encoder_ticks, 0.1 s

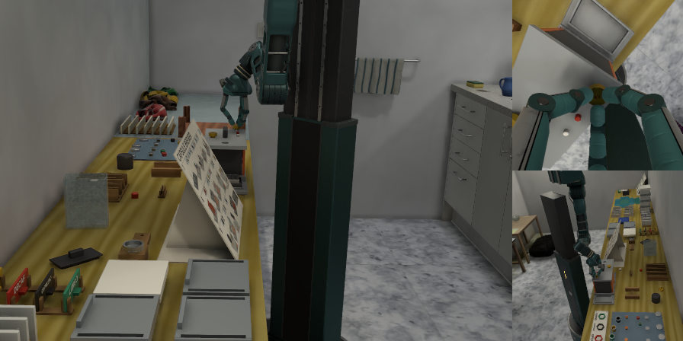R joints 129 10 106 42 -108 108, -84 -311 192, 0 0 -100, -76 66 0, 15, tips 0 -15 152, 13 8 152, -14 8 153. Torso joints 837. Base. Camera 1470 1143 620, -72 -63 -27, -66 75 3
3518,2156,3258,2531,815,3281,15,0,-15,152,13,8,152,-14,8,153,837,0,0,2048

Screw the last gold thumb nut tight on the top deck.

3501,2105,3311,2442,975,3488,15,0,-16,153,14,7,152,-13,7,153,837,0,0,2048
